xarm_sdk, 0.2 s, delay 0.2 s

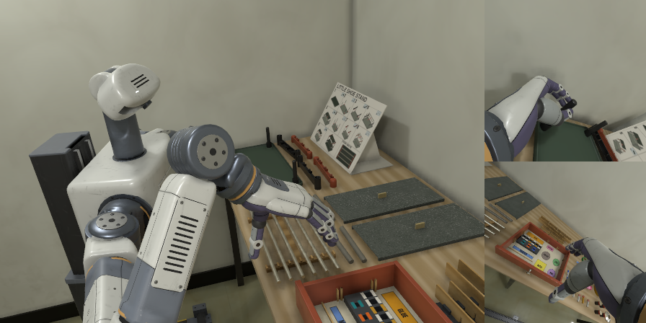R 411 -325 1184, 5 3 -100, 95 29 6, 96, tips 15 -12 123, 21 106 124, 4 106 125, -13 107 122, -28 104 102. L 137 872 905, 90 42 -12, 42 -91 -4, 10, tips 16 -35 124, 24 -61 125, 6 -60 125, -10 -43 56, -22 -42 51. Base. Camera 411 -841 1572, -10 90 -42, 99 6 -11
right.set_servo_cartesian([410.8, -324.7, 1183.8, 176.5, -0.9, 107.1])
right.set_gripper_position(850)
right.move_thumb(15.0, -12.0, 123.1)
right.move_index(21.1, 105.6, 124.2)
right.move_middle(4.0, 106.3, 125.3)
right.move_ring(-12.5, 106.7, 121.6)
right.move_little(-28.1, 104.4, 102.2)
left.set_servo_cartesian([137.0, 871.6, 904.7, -159.6, -82.6, 4.8])
left.set_gripper_position(92)
left.move_thumb(15.6, -34.7, 124.2)
left.move_index(23.7, -60.6, 125.5)
left.move_middle(6.2, -59.6, 124.7)
left.move_ring(-9.9, -42.9, 55.5)
left.move_little(-22.0, -42.1, 50.7)
base.move(0.0, 0.0, 0.0)

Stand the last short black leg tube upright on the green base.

left.set_servo_cartesian([137.0, 871.6, 902.7, -159.6, -82.6, 4.7])
left.set_gripper_position(0)
left.move_thumb(15.6, -50.7, 119.2)
left.move_index(21.9, -51.7, 122.6)
left.move_middle(5.7, -51.6, 121.2)
left.move_ring(-10.0, -43.1, 55.2)
left.move_little(-21.6, -42.1, 50.8)
base.move(-0.1, 0.2, 0.0)
